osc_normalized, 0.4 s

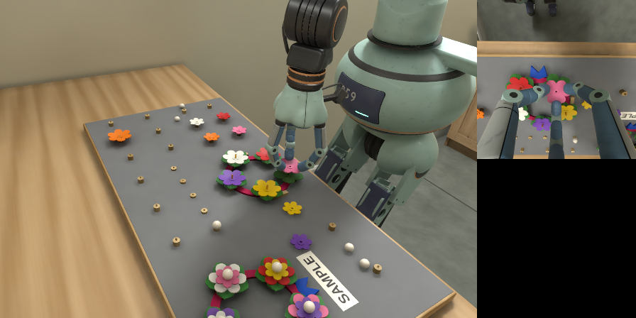R 371 136 61, 1 0 -100, 49 87 1, 26, tips 0 -20 146, 19 11 147, -18 10 147. Base. Camera 752 558 437, -44 -70 -56, -86 50 5

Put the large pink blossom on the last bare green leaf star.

[0.003, -0.002, -0.077, 0.000, 0.000, 0.000, 0.84, 0.000, 0.000, 0.000, 0.000, 0.000, 0.000, 0.000, 0.000, 0.000, 0.000, 0.000, 0.000]
